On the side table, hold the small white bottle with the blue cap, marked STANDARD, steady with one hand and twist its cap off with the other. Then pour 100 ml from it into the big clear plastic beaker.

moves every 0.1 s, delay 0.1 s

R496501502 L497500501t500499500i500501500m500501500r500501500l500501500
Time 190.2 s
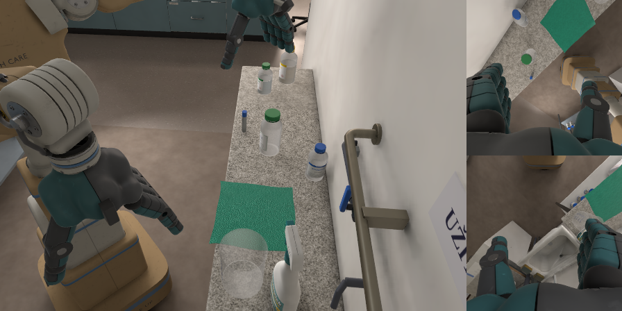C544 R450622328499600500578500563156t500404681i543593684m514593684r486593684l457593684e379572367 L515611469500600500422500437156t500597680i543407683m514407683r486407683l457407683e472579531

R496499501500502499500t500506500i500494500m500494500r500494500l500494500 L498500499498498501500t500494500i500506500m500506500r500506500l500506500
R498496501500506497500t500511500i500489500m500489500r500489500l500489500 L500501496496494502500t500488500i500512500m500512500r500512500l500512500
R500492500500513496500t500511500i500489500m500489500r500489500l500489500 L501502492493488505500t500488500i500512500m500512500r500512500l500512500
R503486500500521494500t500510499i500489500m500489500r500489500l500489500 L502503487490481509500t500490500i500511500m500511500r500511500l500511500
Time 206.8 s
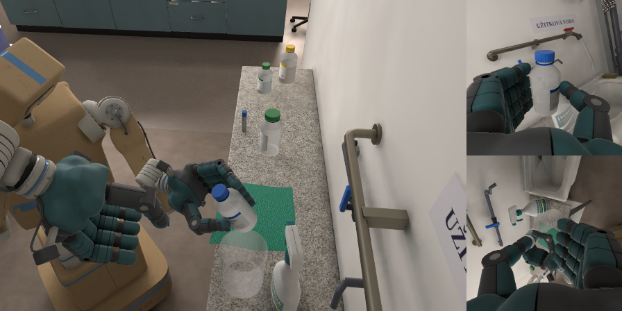C544 R459629337561579510421561501050t500461680i543536683m514536683r486536683l457536683e372642350 L497653366577474442451534420055t500544680i543463683m514463683r486463683l457463683e436744441

L477508456503509495500
L481511460503509495500
L485513467503507496500
L490512477502505497500
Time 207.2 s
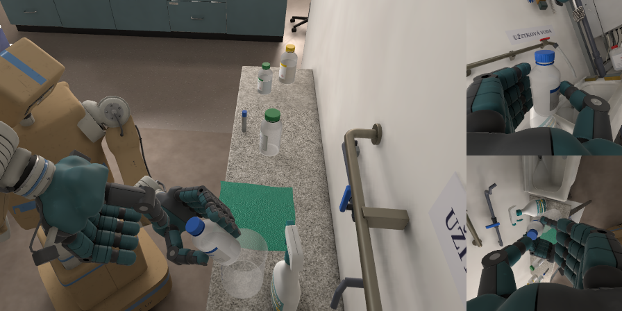C544 R459629337561578510421561501050t500461680i543536683m514536683r486536683l457536683e372642350 L488655347567471432445542428055t500544680i543463683m514463683r486463683l457463683e423744433

L494508486501504498500
L498505494
hold
hold
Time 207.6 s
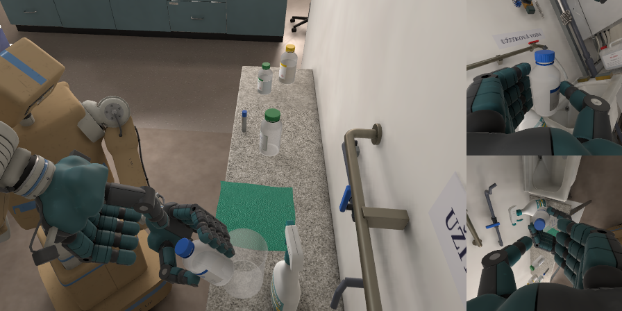C544 R459629337561578510421561501050t500461680i543536683m514536683r486536683l457536683e372642350 L485659340563470428443545431055t500544680i543463683m514463683r486463683l457463683e419744432

hold
L499500501
hold
L500500501
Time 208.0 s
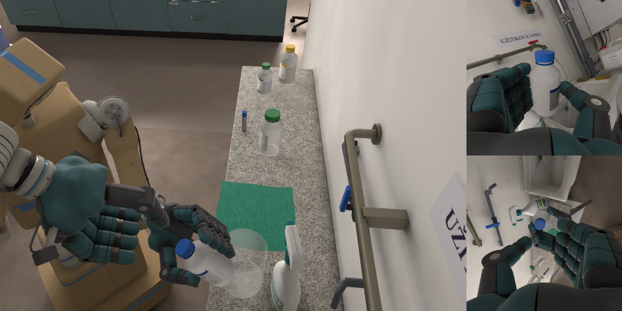C544 R459629337561578510421561501050t500461680i543536683m514536683r486536683l457536683e372642350 L485659340563471428442545432055t500544680i543463683m514463683r486463683l457463683e420744432

hold
hold
L499500501
hold
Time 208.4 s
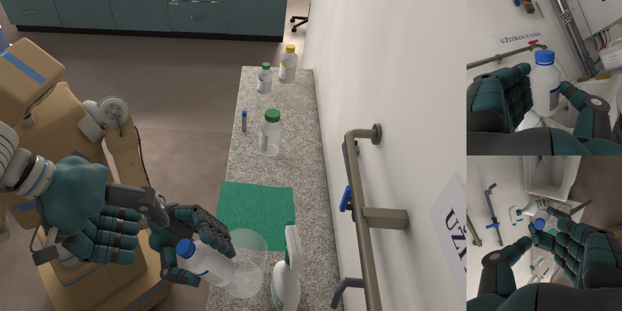C544 R459629337561578510421561501050t500461680i543536683m514536683r486536683l457536683e372642350 L485659340563471428442545432055t500544680i543463683m514463683r486463683l457463683e420744432

R500501501t500503500i500498500m500498500r500498500l500498500
R503504501t500503499i500499500m500499500r500499500l500499500
R507507501499500501500t500512497i500496499m500496499r500496499l500496499
R514513500498501503500t500502499i500500501m500500501r500500501l500500501 L499500501
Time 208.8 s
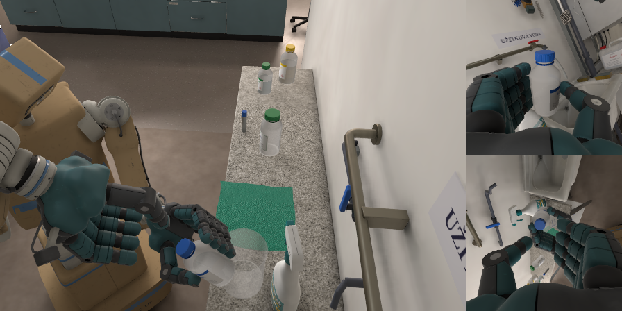C544 R459629337561578510421562501047t500462680i543535683m514535683r486535683l457535683e373642350 L485659340563471428442545432055t500544680i543463683m514463683r486463683l457463683e420744432

R520517500497502503500t500509498i500496500m500496500r500496500l500496500
R523521500497502503500t500497501i500499500m500499500r500499500l500499500
R522521499498501503500i500499500m500499500r500499500l500499500
R517518500498501502500
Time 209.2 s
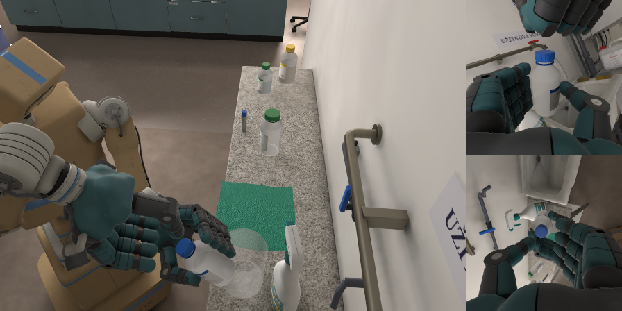C544 R468636336558581507418558500039t500468679i543532683m514532683r486532683l457532683e376641355 L485659340563471428442545432055t500544680i543463683m514463683r486463683l457463683e420744432

R510514501t500501501i500498500m500498500r500498500l500498500
R506510501t500504501i500495500m500495500r500495500l500495500
R503506500
Rt500504500i500496500m500496500r500496500l500496500
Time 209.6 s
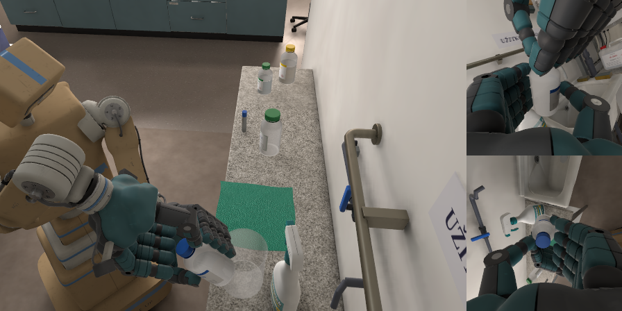C544 R474643336556583505417556500039t500466680i543531683m514531683r486531683l457531683e379641359 L485659340563471428442545432055t500544680i543463683m514463683r486463683l457463683e420744432

Rt500506499
R498501501t500513496i500495499m500495499r500495499l500495499
Rt500520493i500493498m500493498r500493498l500493498
Rt500523490i500491497m500491497r500491497l500491497
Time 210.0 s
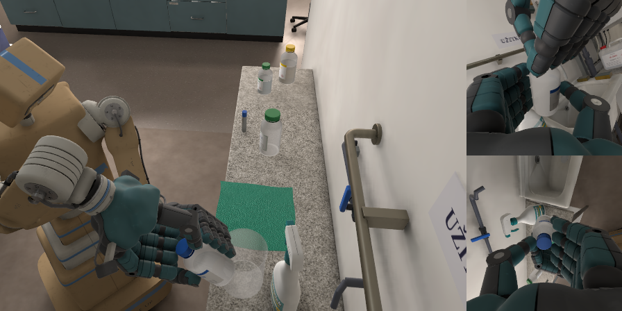C544 R474643336556583505417556500030t500471680i543526683m514526683r486526683l457526683e379641359 L485659340563471428442545432055t500544680i543463683m514463683r486463683l457463683e420744432

hold
Rt500521492i500491498m500490498r500490498l500491498
hold
Rm500490497r500490497
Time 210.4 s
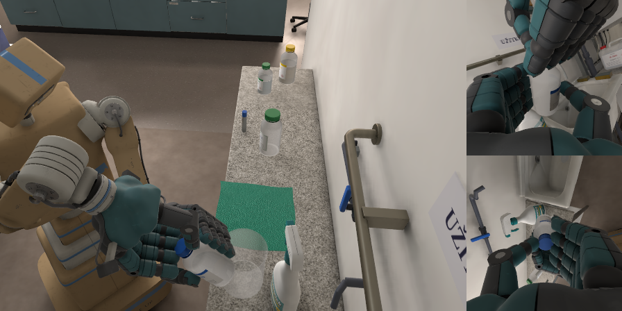C544 R474643336556583505417556500022t500476678i543524682m514524682r486524682l457524682e379641359 L485659340562470428443546432055t500544680i543464683m514464683r486464683l457464683e420744432

Ri500491497
hold
hold
R497500500497496500500
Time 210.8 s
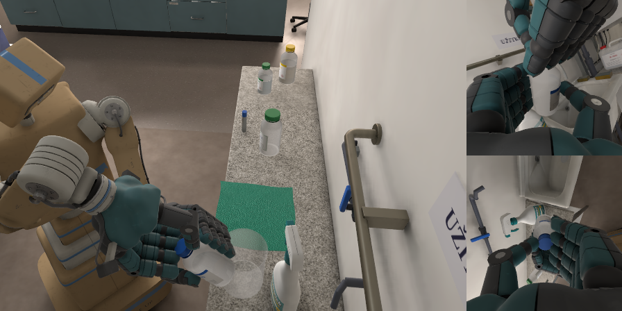C544 R474643336556583505417556500022t500475678i543523683m514523683r486523683l457523683e379641359 L485659340562470428443546432055t500544680i543464683m514464683r486464683l457464683e420744432

R497500500494491499500
R497500500489483499500
R497501499483475499500
R497500499478468498500
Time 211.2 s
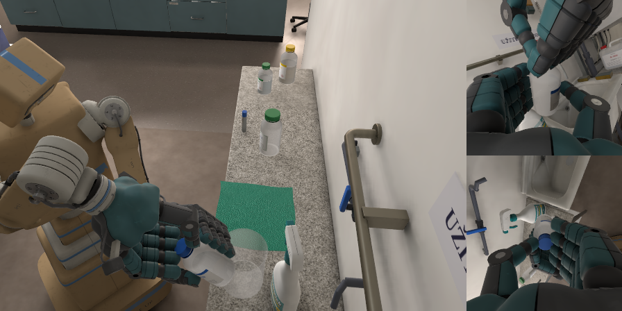C544 R474643336556583505419556484022t500475678i543523683m514523683r486523683l457523683e379641359 L485659340563470428443546432055t500545680i543464683m514464683r486464683l457464683e420744432

R497499499475464498500
R497499498474462498500
R497499499473462497500
R498499499474462497500
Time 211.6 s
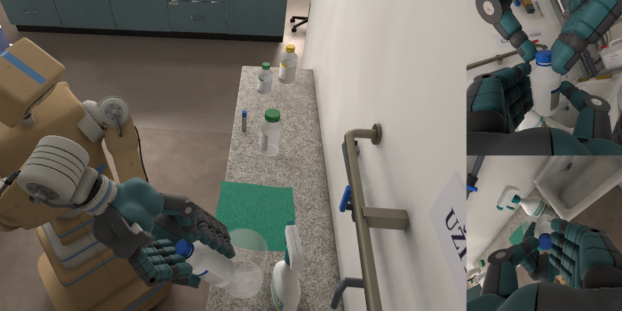C544 R474643336555583505443543430022t500475678i543523683m514523683r486523683l457523683e379639360 L485659340563471428443546431055t500545680i543464683m514464683r486464683l457464683e420744432

R498500498474462498500
R498498499474463498500
R497499499474463497500
R498499499474463497500
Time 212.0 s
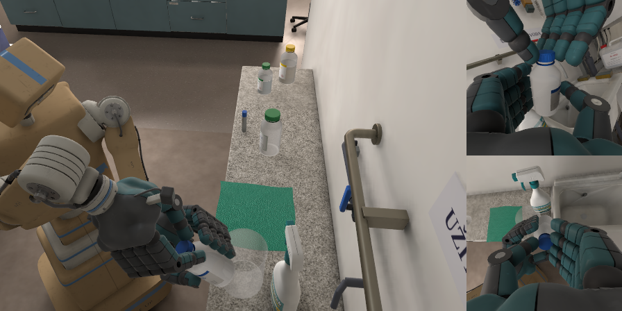C544 R475643336555583505494510401022t500475678i543523683m514523683r486523683l457523683e379639360 L485659340563471428443546432055t500545680i543464683m514464683r486464683l457464683e420744432

R498499499474463498500
R498498500474462498500
R498498500474462497500
R498498500474463497500
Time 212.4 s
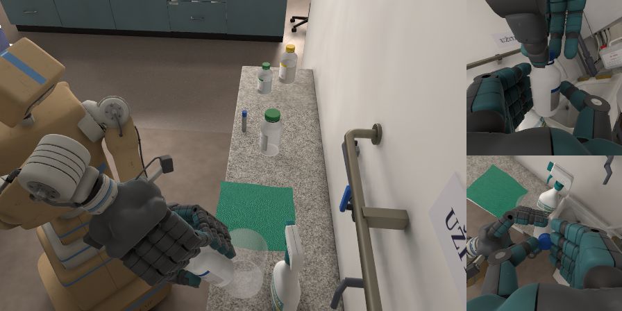C544 R475643336555583505548473416022t500475678i543523683m514523683r486523683l457523683e379638360 L485659340563471428443545432055t500545680i543464683m514464683r486464683l457464683e420744432

R498498501474463498500
R499498501474462498500
R499498502474462497500
R499498502474462497500
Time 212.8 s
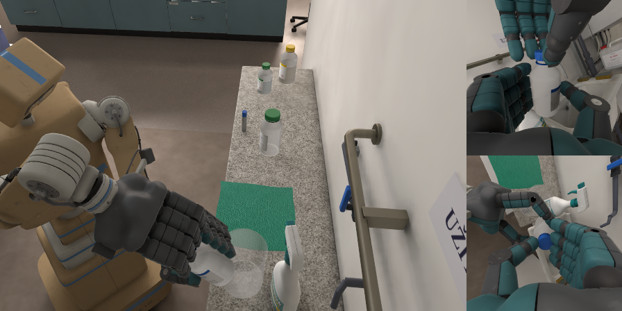C544 R474643336555583504580449469022t500475678i543523683m514523683r486523683l457523683e379638360 L485659340563471428443545432055t500545680i543464683m514464683r486464683l457464683e420744432

R499498502474463497500
R499498503475462497500
R498499503474462497500
R498498503474463497500
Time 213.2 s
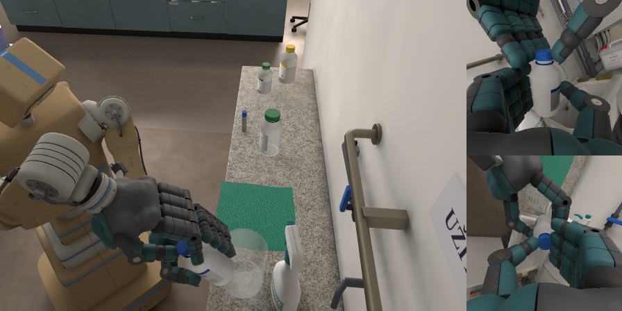C544 R474643336555583504577447536022t500475678i543523683m514523683r486523683l457523683e379639360 L485659340563471428442544431055t500544680i543464683m514464683r486464683l457464683e420744432

R499499503475462498500
R499499503475462498500
R498499503474462497500
R498499503474462497500
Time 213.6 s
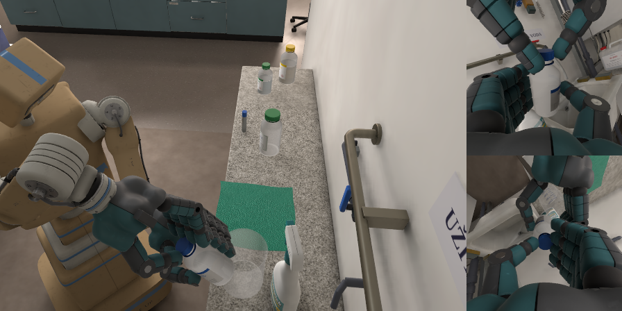C544 R474642336556583504540469586022t500475678i543523683m514523683r486523683l457523683e379639360 L485659340563470428442544431055t500544680i543464683m514464683r486464683l457464683e420744432

R498499503475462498500
R498499503475462498500
R497500502474462498500
R497500502474463498500
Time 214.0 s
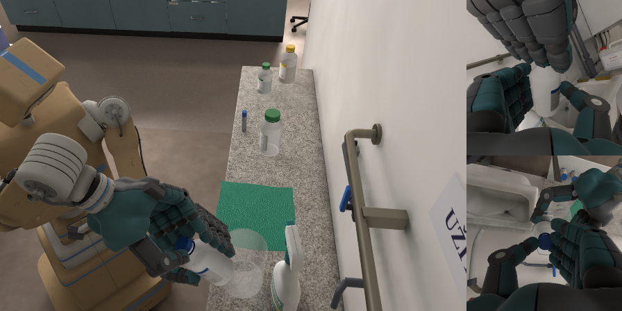C544 R474642336556583505485505599022t500475678i543523683m514523683r486523683l457523683e379640359 L485659340562470428442545432054t500544680i543464683m514464683r486464683l457464683e420744432

R497500502475463498500
R498500501478467498500
R498501501481472498500
R498501501486480499500
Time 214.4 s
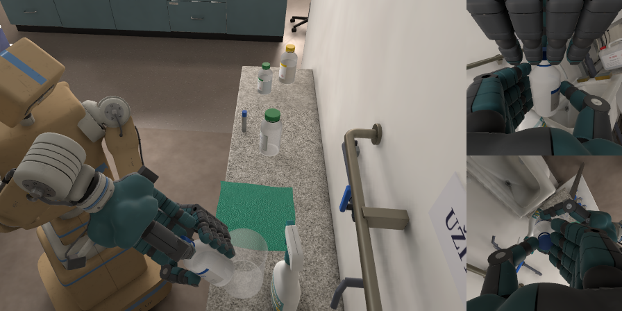C544 R474642336556583505438538569022t500475678i543523683m514523683r486523683l457523683e379640359 L485659340562470428442545432054t500544680i543464683m514464683r486464683l457464683e420744433

R497501501491487499500
R496498501
R495496500499499500500
R492492500
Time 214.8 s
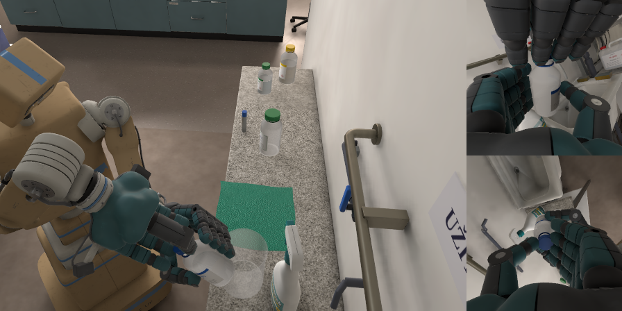C544 R473642336557582505426548547022t500475678i543523683m514523683r486523683l457523683e379641358 L485659340562470428442545432054t500544680i543464683m514464683r486464683l457464683e420744433

R490489500500500500500
R490488500
R491490501
R494495501t500520493
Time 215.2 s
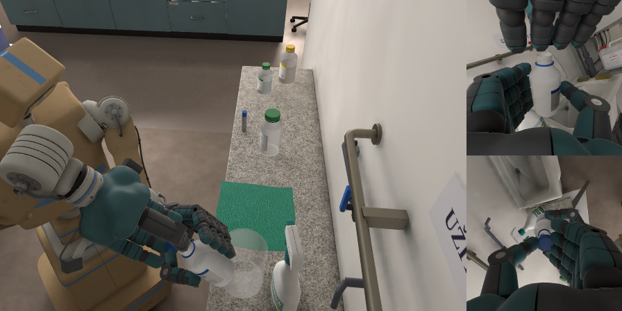C544 R470637336556582505426548547022t500476678i543523683m514523683r486523683l457523683e377638358 L485659340563471428442545432054t500544680i543464683m514464683r486464683l457464683e420744432

hold
hold
hold
hold
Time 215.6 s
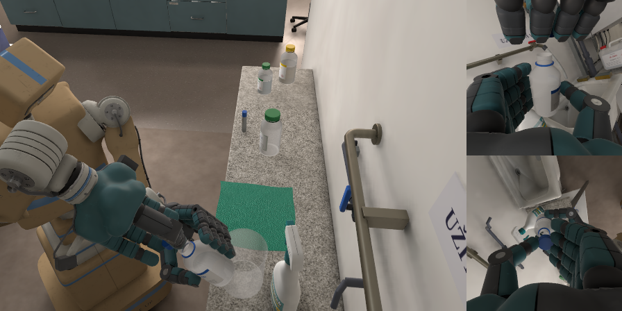C544 R469636336556583505426548547022t500476678i543523683m514523683r486523683l457523683e377637358 L485659340563471428442545432054t500544680i543464683m514464683r486464683l457464683e420744432

hold
R499500502
hold
hold
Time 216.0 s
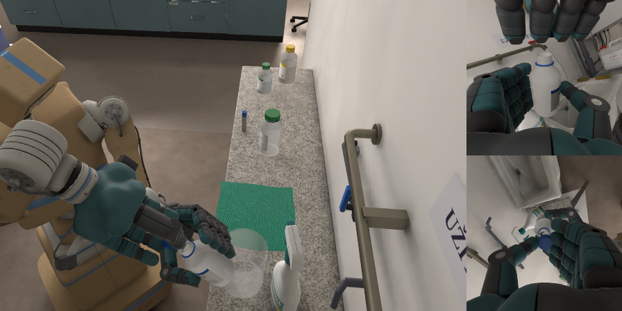C544 R469636336556583505426548547022t500476678i543523683m514523683r486523683l457523683e377637358 L485659340563471428442545432054t500544680i543464683m514464683r486464683l457464683e420744432

R499501501
hold
hold
R495498499501501499500 L500499503501499500500
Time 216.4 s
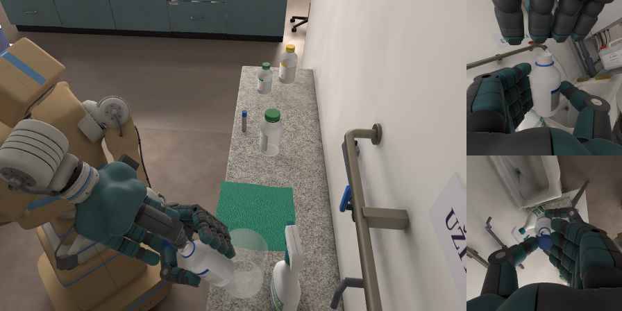C544 R470636336556583505426548547022t500476678i543523683m514523683r486523683l457523683e377637358 L485659340563471428442545432054t500544680i543464683m514464683r486464683l457464683e420744432

R492496495503502497500 L501498507503496500500
R487491490505504494500 L503496512506493500500
R484488486507506492500 L505495515508491500500
R482487486507506491500 L508495520510488500500
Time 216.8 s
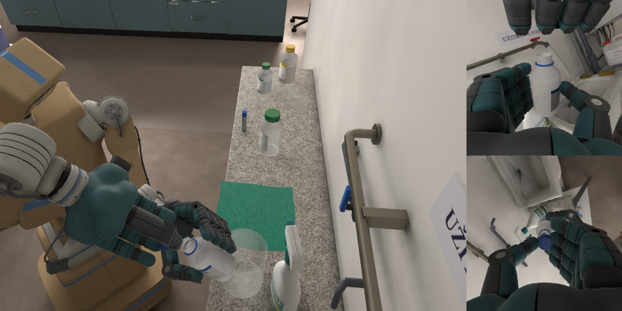C544 R467634334560580506430549552022t500476678i543523683m514523683r486523683l457523683e375640354 L486659343567474430446548431054t500544680i543464683m514464683r486464683l457464683e420743431

R482488487507506492500 L509497523511486500500
R486491490506504494500 L510497524512485500500
R491494494504502496500 L511499525512485500500
R496498498502501498500 L511500525512485501500
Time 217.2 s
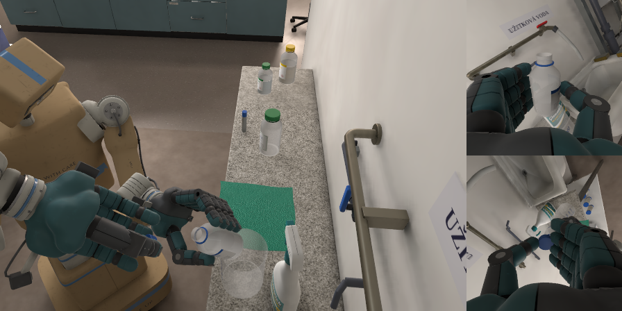C544 R460628328570571507441551562022t500476678i543523683m514523683r486523683l457523683e370645345 L491657352579485440459559431054t500544680i543464683m514464683r486464683l457464683e421740427

L511502525512485501500
L511501525512485501500
L512502525512485501500
L512502525512485501500
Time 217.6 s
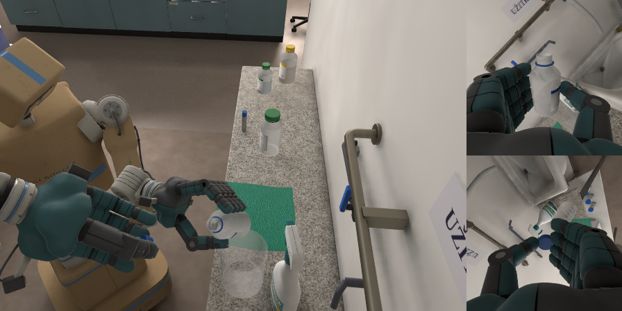C544 R460627327571570508442551564022t500476678i543523683m514523683r486523683l457523683e369646344 L496658363590495456473571435054t500544680i543464683m514464683r486464683l457464683e422736423

L512503525513485501500
Rt500519493m500490496r500490496 L512503524513485500500
L512504522512485500500
L512504519510487500500
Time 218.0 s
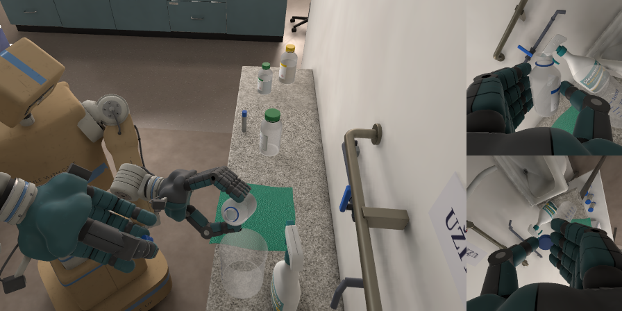C544 R460627327571570508442551564022t500475678i543523683m514523683r486523683l457523683e369646344 L502659373597502477485582445054t500544680i543464683m514464683r486464683l457464683e426733421

L511504516509489500500
L508504512507491500500
L504502507504494500500
L501501503502498500500
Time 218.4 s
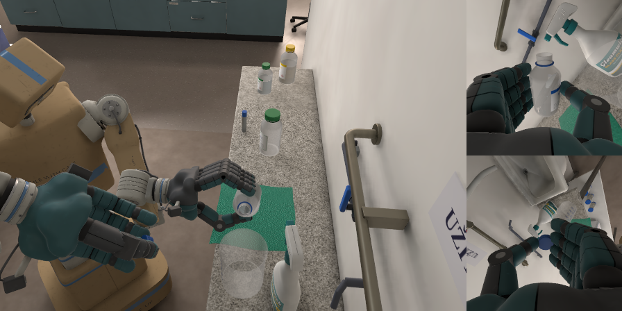C544 R460627327571570508442551564022t500475678i543523683m514523683r486523683l457523683e369646344 L507661381600504494494589454054t500544680i543464683m514464683r486464683l457464683e429731421

hold
L499500501500500500500
hold
L499501501501500500500
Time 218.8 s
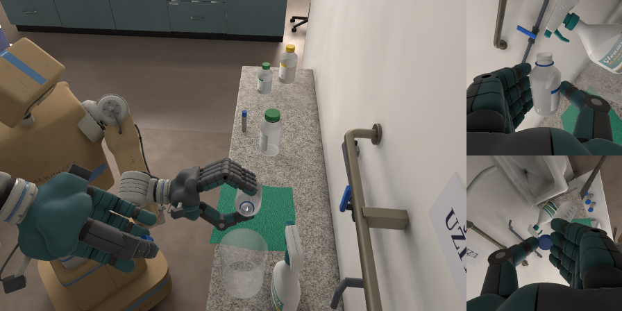C544 R460627327571570508442551564022t500475678i543523683m514523683r486523683l457523683e369646344 L507661381600504496494590456054t500544680i543464683m514464683r486464683l457464683e429731421

L499506502506500499500
L499513502512500499500
L498516500514500498500
L498514498514500498500
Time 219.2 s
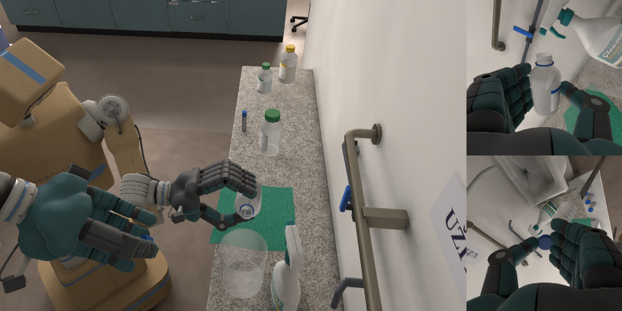C544 R460627327571570508442551564022t500475678i543523683m514523683r486523683l457523683e369646344 L507664382600504496495593464054t500544680i543464683m514464683r486464683l457464683e427733422

L498510496515500498500
L499505496514500498500
L499501497510500499500
L499499498506500499500
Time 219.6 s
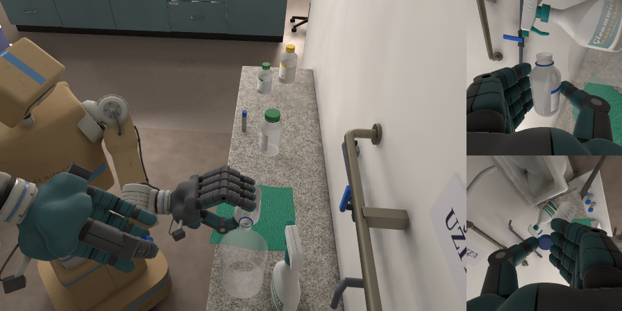C544 R460627327571570508442551564022t500475678i543523683m514523683r486523683l457523683e369646344 L507668380600502497498599485054t500544680i543464683m514464683r486464683l457464683e423736423

L498498498504500499500
L498499498504500499500
L499498498505500499500
L499498498505500500500
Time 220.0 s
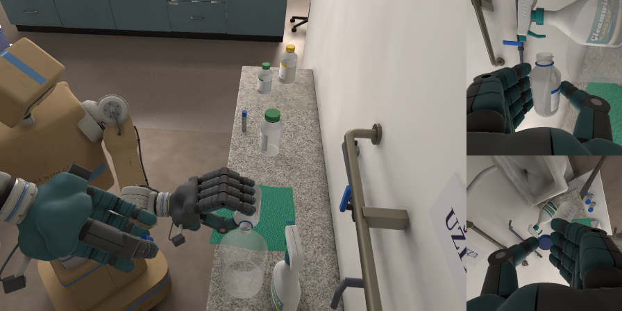C544 R460627327571570508442551564022t500475678i543523683m514523683r486523683l457523683e369646344 L507668379600501497499600493054t500544680i543464683m514464683r486464683l457464683e422736423

L499498499504500500500
L499499499504500499500
L499499499504500499500
L499499500504500499500
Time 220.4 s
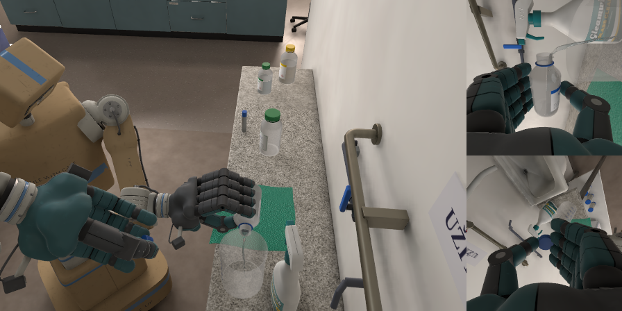C544 R460627327571570508442551564022t500475678i543523683m514523683r486523683l457523683e369646344 L507667378600500498500600500054t500544680i543464683m514464683r486464683l457464683e422735422

L499499500505500499500
L499499500505500499500
L499499500504500500500
L498499500504500500500
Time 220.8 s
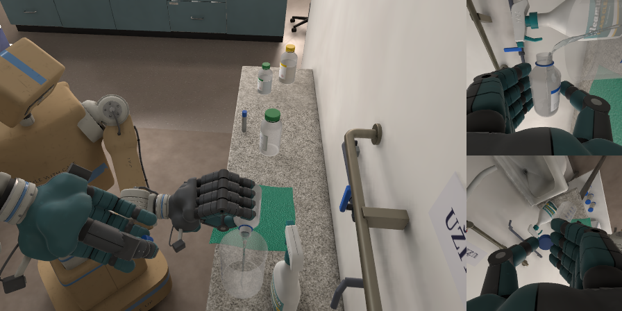C544 R460627327571570508442551564022t500475678i543523683m514523683r486523683l457523683e369646344 L507667377600499498501600508054t500544680i543464683m514464683r486464683l457464683e422735422

L499499500504500499500
L499499500504501499500
L499499500505500499500
L499499500505500499500
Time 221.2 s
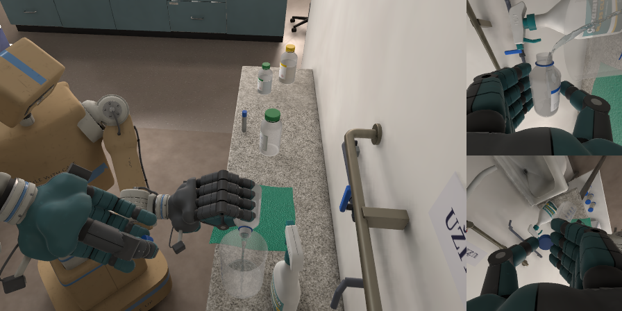C544 R460627327571570508442551564022t500475678i543523683m514523683r486523683l457523683e369646344 L507666377600499497502599514054t500544680i543464683m514464683r486464683l457464683e422735422

L499499500504500499500
L499499500504500500500
hold
hold
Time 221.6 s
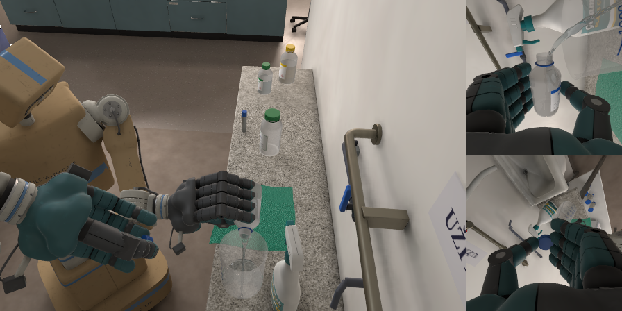C544 R460627327571570508442551564022t500475678i543523683m514523683r486523683l457523683e369646344 L506666376600498497502598521054t500544680i543464683m514464683r486464683l457464683e422735422

hold
hold
hold
hold
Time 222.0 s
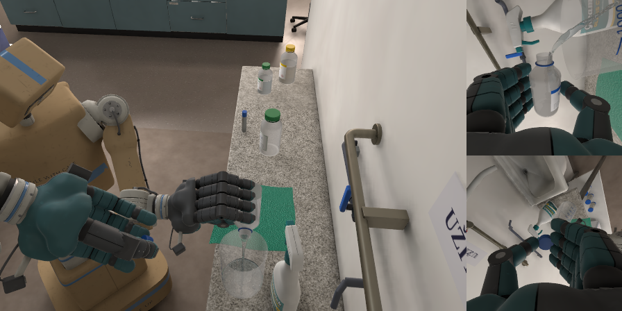C544 R460627327571570508442551564022t500475678i543523683m514523683r486523683l457523683e369646344 L506666376600498497502598521054t500544680i543464683m514464683r486464683l457464683e422735422

hold
hold
Rt500518494m500489496r500489496
hold
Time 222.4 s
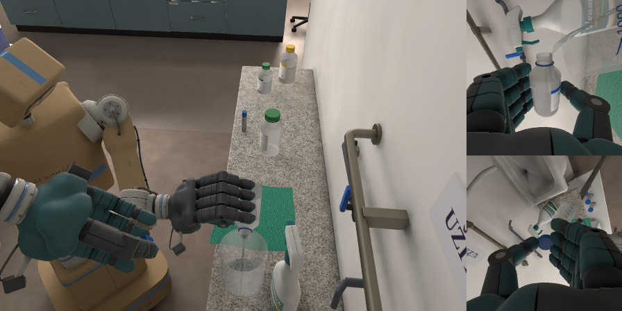C544 R460627327571570508442551564022t500475678i543523683m514523683r486523683l457523683e369646344 L506666376600498497502598521054t500544680i543464683m514464683r486464683l457464683e422735422

L499501502495500500500
L499502503490500501500
L499503504487500502500
L500503504485500502500
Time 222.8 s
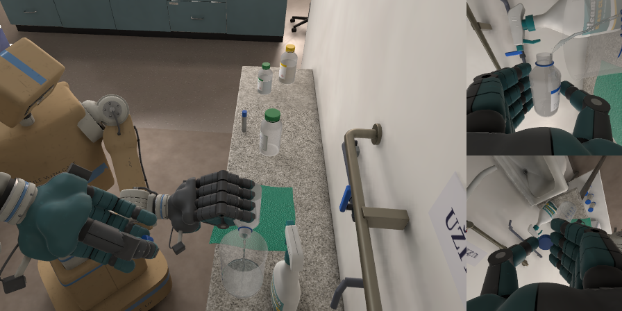C544 R460627327571570508442551564022t500475679i543523683m514523683r486523683l457523683e369646344 L506666377600499497502599514054t500544680i543464683m514464683r486464683l457464683e422735422

L500504506484500502500
L500505508485500502500
L500503508485500502500
L500500507485499502500
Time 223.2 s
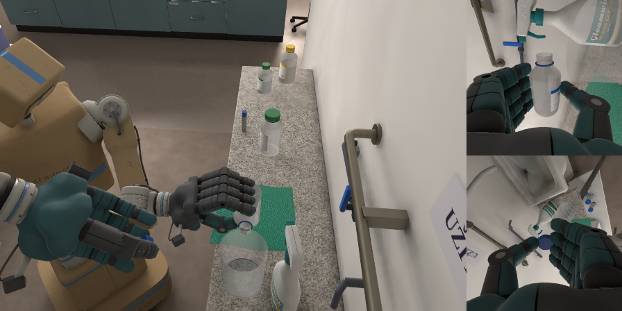C544 R460627327571570508442551564022t500475679i543523683m514523683r486523683l457523683e369646344 L507668379600501497498600491054t500544680i543464683m514464683r486464683l457464683e422736423

L500494506485499502500
L500487505485500502500
L499484504484500502500
L499484502486500502500
